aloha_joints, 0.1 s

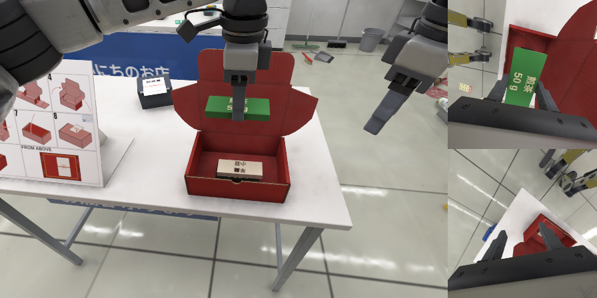R joints 116 51 -100 104 108 -92 3, 429 -218 1054, 3 6 -100, -75 66 1, 66. L joints 98 12 -83 77 96 -100 -25, 474 16 1029, 0 -1 -100, 100 -1 0, 54. Torso joints 386. Base. Head 6 45. Camera 120 8 1262, 70 7 -71, 10 -99 0
[1.715, 0.218, -1.454, 1.347, 1.682, -1.741, -0.431, 0.49, 2.018, 0.898, -1.743, 1.812, 1.891, -1.614, 0.055, 0.60, 0.386, 0.000, 0.000, 0.000, 0.104, 0.786]

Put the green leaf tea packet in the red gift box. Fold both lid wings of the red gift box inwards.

[1.610, 0.223, -1.507, 1.372, 1.597, -1.645, -0.419, 0.47, 1.937, 0.807, -1.699, 1.640, 1.889, -1.482, -0.195, 0.60, 0.386, 0.000, 0.000, 0.000, 0.103, 0.787]
